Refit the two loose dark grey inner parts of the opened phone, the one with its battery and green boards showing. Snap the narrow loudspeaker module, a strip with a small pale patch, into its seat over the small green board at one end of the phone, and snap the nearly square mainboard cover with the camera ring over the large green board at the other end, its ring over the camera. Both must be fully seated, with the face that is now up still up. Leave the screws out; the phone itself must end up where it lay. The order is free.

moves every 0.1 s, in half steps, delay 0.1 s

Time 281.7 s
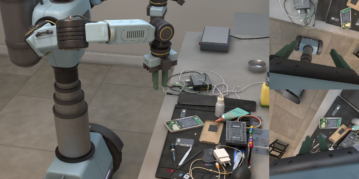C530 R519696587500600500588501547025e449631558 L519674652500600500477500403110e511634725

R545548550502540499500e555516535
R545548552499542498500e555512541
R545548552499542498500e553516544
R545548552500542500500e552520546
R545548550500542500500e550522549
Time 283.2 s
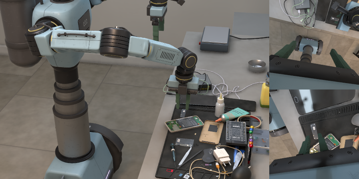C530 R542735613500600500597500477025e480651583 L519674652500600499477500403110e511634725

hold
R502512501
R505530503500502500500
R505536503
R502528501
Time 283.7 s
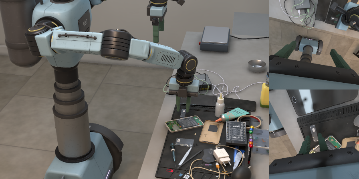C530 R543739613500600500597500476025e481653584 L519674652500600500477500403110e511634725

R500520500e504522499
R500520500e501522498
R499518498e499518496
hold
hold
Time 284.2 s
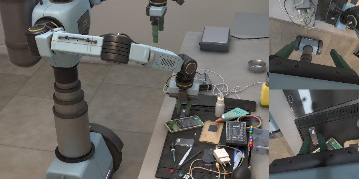C530 R543741613501600500597499476024e481657584 L519674652500600499477500403110e511635725

hold
hold
hold
hold
hold
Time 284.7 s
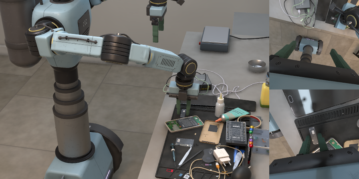C530 R543741613501600500597499476024e481657584 L519674652500600499477500403110e511635725

R499512498500500500500
R499506498500500500497
hold
R499504498500500500497
hold
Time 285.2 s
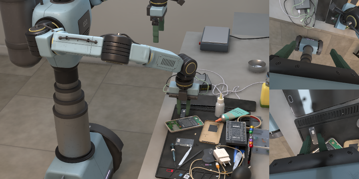C530 R543741613501600500597499476020e481657584 L519674652500600499477500403110e511635725

R499504498500500500497
hold
R502504499500500500497
hold
hold
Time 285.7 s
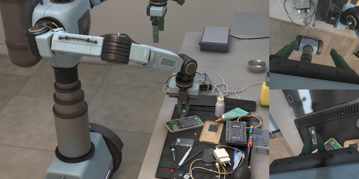C530 R543741613501600500597499476016e481657584 L519674652500600500477500403110e511635725

hold
hold
hold
R498504499514500496496
R498502499521500494509
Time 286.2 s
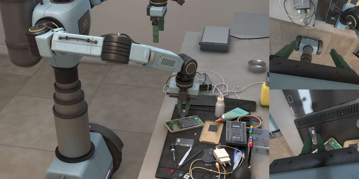C530 R543741613501600501597499477016e481657584 L519674652500600499477500403110e511635725

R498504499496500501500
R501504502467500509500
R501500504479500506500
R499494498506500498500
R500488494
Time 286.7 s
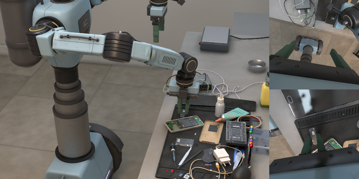C530 R543741613500600495597499476016e482656586 L520674652500600499477499403110e511635725

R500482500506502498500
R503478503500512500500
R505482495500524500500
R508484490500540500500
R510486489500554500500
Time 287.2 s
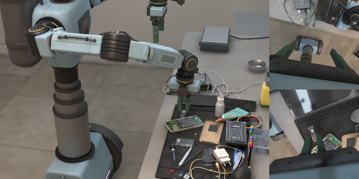C530 R544737612501600500593499464016e480655583 L519674652500600500477500403110e511635725

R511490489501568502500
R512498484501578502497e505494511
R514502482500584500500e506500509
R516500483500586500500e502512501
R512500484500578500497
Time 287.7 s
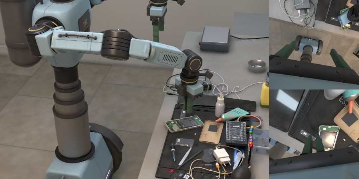C530 R547735608501600500549500413012e481653585 L519674652500600499477500403110e511634725

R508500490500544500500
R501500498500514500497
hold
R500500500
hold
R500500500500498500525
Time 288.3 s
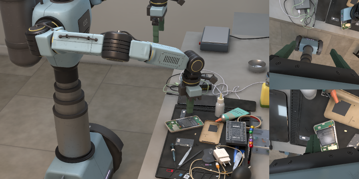C530 R549735607501600501522500402000e481655585 L519674652500600500477500403110e511634725

R497500503500488500500
R495500505500474500500
R494500508500456500500
R490500509500440500500
R487500514500424500500
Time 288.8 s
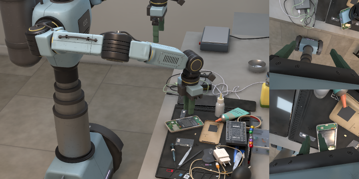C530 R547735608500600500546500411025e481655584 L519674652500600500477500403110e511634725

R485500514500412500500
R485502514500416500500
R487502512500428500500
R490504509500446500500
R494506508500462500500
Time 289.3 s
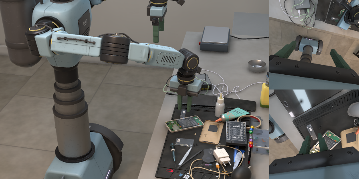C530 R544735612500600500593500463025e480656582 L519674652500600500477500403110e511634725

R497506503500480500500
R500504500
R500502500
R501502502500500500500
hold
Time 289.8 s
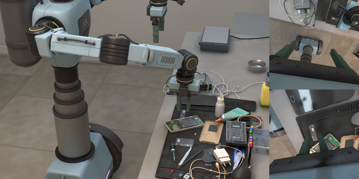C530 R543736612500600500597500476025e480656581 L519674652500600500477500403110e511634725

R500500500
hold
R500508500
R498518501
R498524501
R500522500
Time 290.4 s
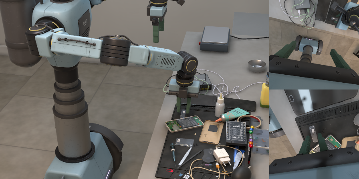C530 R543739612500600500597500476025e480658582 L519674652500600500477500403110e511634725

R500520500
R500518500e501504504
R500514500e499500502
R500514500500500500500
hold
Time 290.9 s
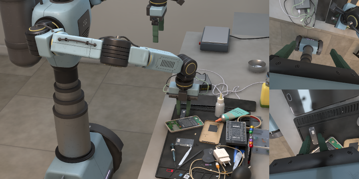C530 R543741612501600500597499476024e480659582 L519674652500600499477500403110e511634725

hold
hold
hold
hold
R500510500
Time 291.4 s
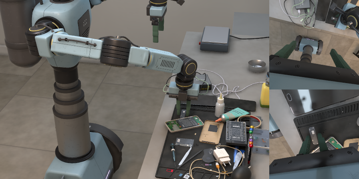C530 R543741612501600500597499476024e480659582 L519674652500600499477500403110e511634725

R500506500500500500497
R500504500
R499504498500500500497
hold
R499504498500500500497
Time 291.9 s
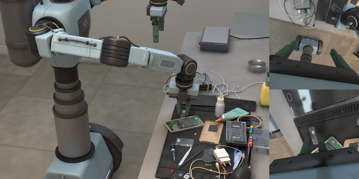C530 R543741612501600500597499476020e480659582 L519674652500600499477500403110e511634725

hold
R500504500500500500497
hold
R500504500500500500497
hold
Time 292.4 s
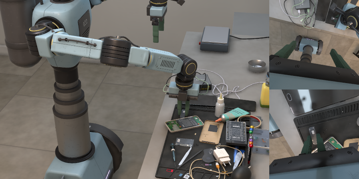C530 R543741612501600500597499476016e480659582 L519674652500600499477500403110e511634725

hold
hold
hold
R500504500514500496496
R500502500525500493509
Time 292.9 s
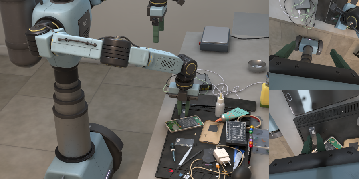C530 R543741612501600501597499476016e480659582 L519674652500600499477500403110e511634725

R499502496520500497500
R499504498502500499500
R499506502475500507500
R499506502456500512500
R501504502465500509500
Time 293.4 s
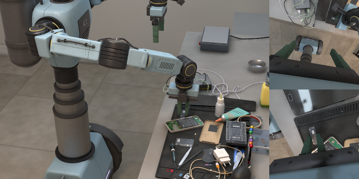C530 R543741612501600500597499476016e479659580 L519674652500600500477500403110e511634725

R499504498488500503500
R499506496510500497500
R499504496519500495500
R499500496515500496500
R499494498
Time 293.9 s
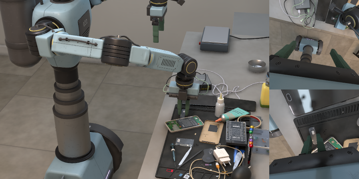C530 R543741612501600499597499476016e480659582 L519674652500600500477500403110e511634725

R501486502
R500482500
R500486500
hold
R500500500
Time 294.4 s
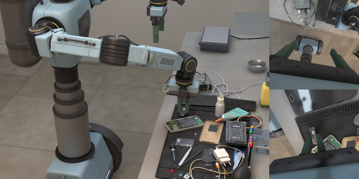C530 R543738612501600500597499476016e480657581 L519674652500600500477500403110e511634725

hold
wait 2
R503494497500512500500
R505486495500526500500
R507482494500540500500
R510484491500552500500e502486506
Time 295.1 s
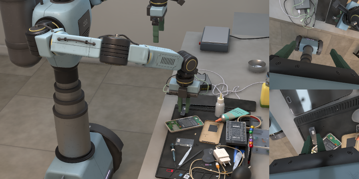C530 R543737612501600500594499467016e480657581 L519674652500600500477500403110e511634725

R513492486500566500500e505490509
R515496486500578500500e505496509
R513502486501584502500e505500511
R514500484500586500500
R514500484500586500500
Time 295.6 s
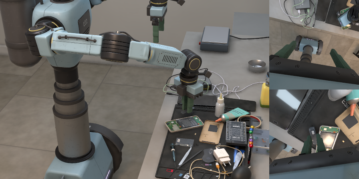C530 R547735608500600500556500417016e481655584 L519674652500600500477500403110e511634725

R514500484500584500500
R514502484500584500500
R515502486500584500500
R514500484500586500500e505514505
R514500484499586502500
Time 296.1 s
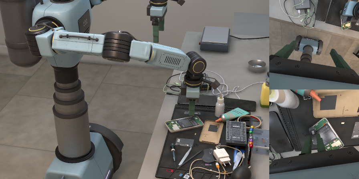C530 R551735604501600500479501402016e482656586 L519674652500600500477500403110e511634725

R514500482499586502500
R513502486498582501500
R511502487500572500500
R510504489500560500500
R508508492500546500500e503516505
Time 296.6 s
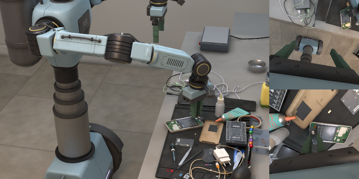C530 R554735600500600500417500444016e484659589 L519674652500600500477500403110e511634725

R507510494500532500500e505520505
R503510495500518500500
R500506500
hold
hold
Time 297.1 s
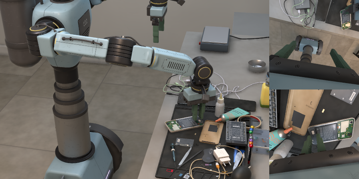C530 R556737598500600501406500467016e484662590 L519674652500600500477500403110e511634725

hold
R502504501502502501500
R503508505
R502510506501502502500
R501506502
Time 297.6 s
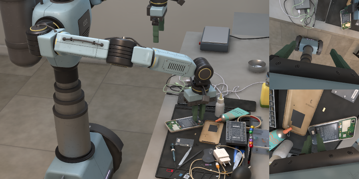C530 R556739599499600501405500468016e485664591 L520674652500600500477500403110e511634725

R500506500
hold
R500502500
hold
hold
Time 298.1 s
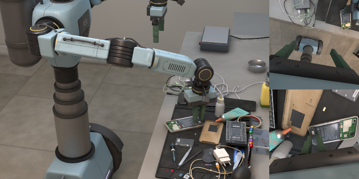C530 R556739599499600501405500468016e485664592 L519674652500600500477500403110e511634725

hold
hold
R500500500502500499510
R500500500502500499503
hold
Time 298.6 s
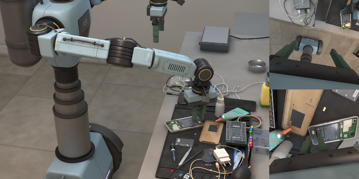C530 R556739599499600502405500468026e485664592 L519674652500600500477500403110e511634725

R500496500
R500490500
R500490500
hold
hold
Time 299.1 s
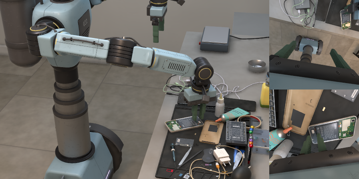C530 R556738599499600502405500468019e485663591 L519674652500600500477500403110e511634725

hold
R502500499498500499481
R502502499496500499500
R502504499
R502508499
R500508500
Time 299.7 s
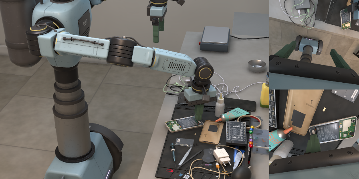C530 R556738599500600500405500468000e485663591 L519674652500600500477500403110e511634725

R498506501
R500504500
R500504500
hold
hold
R498510501
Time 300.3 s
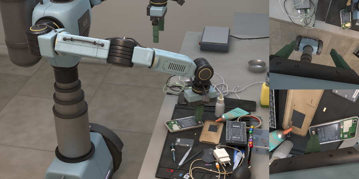C530 R557739599500600500405500468000e485664592 L519674652500600500477500403110e511634725

R498514501
R498520501
R500524500
R500526500
R500528500
R498530501
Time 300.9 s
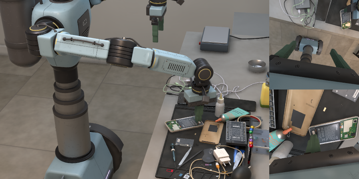C530 R557739599500600500405500469000e485665592 L519674652501600499477500403110e511634725

hold
hold
R498520501
R498512501
R500500500
R498486499500498500540
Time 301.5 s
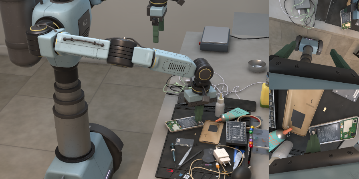C530 R557739599500600500405500468000e485664592 L519674652500600500477500403110e511634725

R492476486500488500540
R485474469500474500540
R478476450502458499539
R470478435502444499500
R459484416500428500500
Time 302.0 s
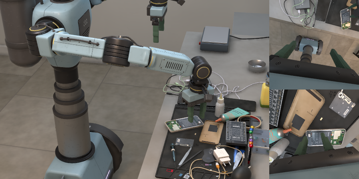C530 R553734591500600500415500447049e482660585 L520674652500600499477500403110e511634725

R454496405500418500500
R457504410502424499500
R464508427502436499500
R473512445500450500500
R481514462500464500500
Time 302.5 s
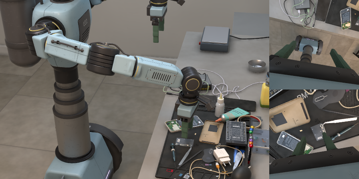C530 R542733569500600500466500406052e470658568 L519674652500600499477500403110e511634725

R490512480500482500500
R496508493
R500506500
hold
hold
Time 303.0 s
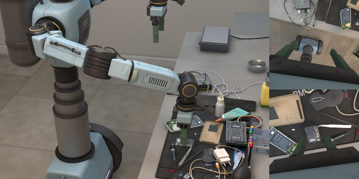C530 R540736565500600500477500403052e468660565 L519674652500600500477500403110e511634725

hold
R499510504
R498522509
R498526507
R499522502
R500518500
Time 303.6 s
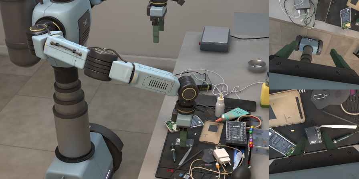C530 R540740566500600500477500403052e469661566 L519674652500600500477500403110e511634725

R500518500
hold
hold
hold
hold
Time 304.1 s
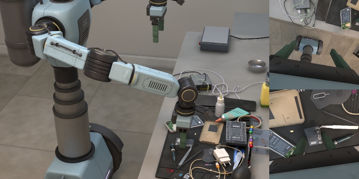C530 R540741566501600500477500403052e469662566 L519674652500600499477500403110e511634725

hold
hold
R500510500
R500504500501500502497
hold
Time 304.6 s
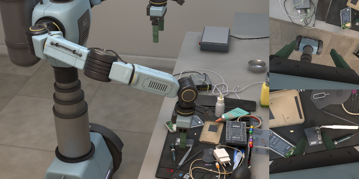C530 R540741566500600500477500403052e469662566 L519674652500600499477500403110e511634725

R500504500500500500497
hold
R500504500500500500497
hold
R500504500500500500497
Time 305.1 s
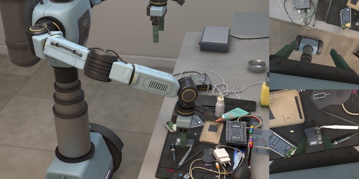C530 R540741566500600500477500403045e469662566 L519674652500600499477500403110e511634725

hold
R500504500501500502497
hold
hold
hold
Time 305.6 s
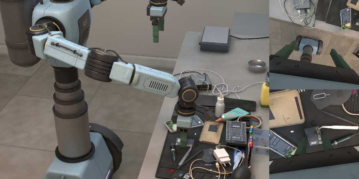C530 R540741566500600500477500403043e469663566 L519674652500600499477500403110e511634725

hold
hold
R495504512500500500496
R493504519499500498509
R495502514496500486500e480480480
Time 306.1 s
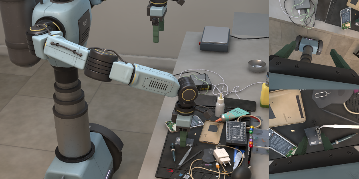C530 R539741568501600500477500403042e469662566 L519674652500600500477500403110e511634725

R497500505494500477500e471476470
R499502502497500482500
R498502501499500498500
R500504500503500520500
R499504498508502537500
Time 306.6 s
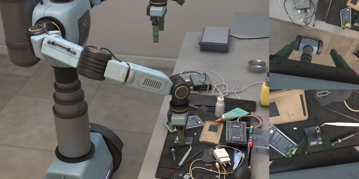C530 R539741569509600497477500403043e464658562 L519674652500600500477500403110e511634725

R500504500510502537500
R499502502506500521500
R498504501501498502500
R500506500496500485500
R500504500494500479500
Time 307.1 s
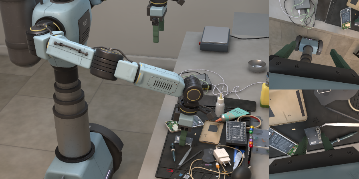C530 R539741569492600502477500403043e473664571 L519674652500600499477500403110e511634725

R501498502
R501492502
R500482500
R500482500499500498500
R500490500
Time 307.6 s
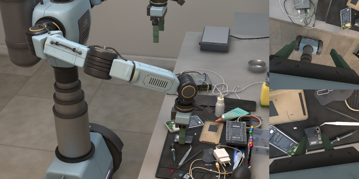C530 R539739569500600500476500403043e468660566 L519674652500600500477500403110e511634725

hold
hold
R495492514500518500500
R491484529500540500500
R486482547500564500500e498468501
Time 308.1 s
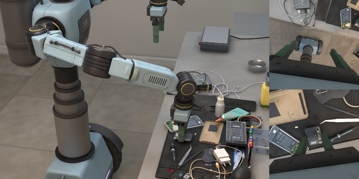C530 R538737571500600500468500405043e468659565 L519674652500600500477500403110e511634725

R481486561501582502500e497468503
R481492567501588502500e501486502
R480502563499588502500e501492504
R483506552498572501500e503492505
R488510539500552500500e506496507
